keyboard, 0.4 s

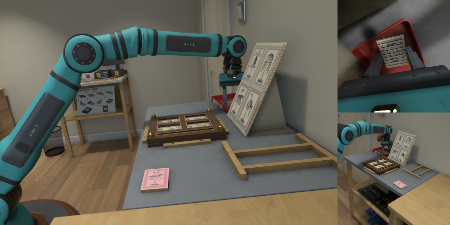R 246 265 950, 0 100 0, -99 0 13, 57. Camera 293, -3 28 96, 99 11 0

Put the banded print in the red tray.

> f6 x6
